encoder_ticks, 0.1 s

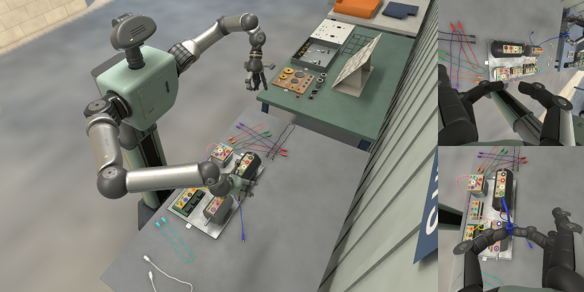R joints 95 39 -94 85 -64 34 137, 583 -91 299, -11 61 -78, 99 13 -4, 6, tips 0 -14 129, 23 77 146, 0 10 131, -23 77 146. L joints 150 89 -120 123 -82 33 -136, 424 330 414, 23 -52 -82, -7 -85 52, 22, tips 0 21 129, 23 -103 129, 0 -19 130, -23 -100 132. Torso joints 820. Base. Camera 905 -640 1247, -38 54 -75, 84 55 -4
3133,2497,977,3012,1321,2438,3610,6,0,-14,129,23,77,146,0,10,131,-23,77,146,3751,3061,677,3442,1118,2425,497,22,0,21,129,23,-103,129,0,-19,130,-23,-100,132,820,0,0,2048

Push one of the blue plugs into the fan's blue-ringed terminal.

3027,2544,1022,3087,1404,2403,3656,0,0,-4,123,23,77,145,0,-6,121,-23,77,145,3750,3061,677,3441,1118,2425,495,22,0,21,129,23,-102,129,0,-18,131,-23,-103,128,820,0,0,2048
